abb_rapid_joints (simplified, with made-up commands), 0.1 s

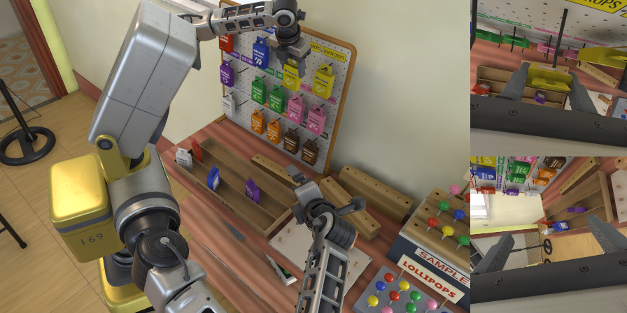R joints 72 73 -65 122 -56 46 -151, 405 -126 355, 23 85 -47, 26 -52 -81, 110. L joints 121 32 -104 67 97 -93 55, 581 245 438, 30 13 -95, 39 -92 0, 54. Torso joints 477. Base. Camera 62 -569 1002, 26 66 -70, 92 -38 -1
T_ROB_R: MoveAbsJ [72.1,72.8,-64.9,122.2,-56.4,45.6,-151.1], v10, fine, tool0;
T_ROB_R: g_MoveTo 110.0;
T_ROB_L: MoveAbsJ [120.8,31.6,-103.5,66.7,96.7,-92.7,55.4], v10, fine, tool0;
T_ROB_L: g_MoveTo 54.4;
Set_torso [477.0];
Set_base [0.0,0.0,0.0];

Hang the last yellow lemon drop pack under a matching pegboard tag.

T_ROB_R: MoveAbsJ [72.1,72.9,-64.9,122.2,-56.3,45.6,-151.2], v10, fine, tool0;
T_ROB_L: MoveAbsJ [120.6,30.8,-103.3,64.5,96.6,-92.9,54.4], v100, fine, tool0;
T_ROB_L: g_MoveTo 50.9;
Set_base [-0.2,0.0,0.0];
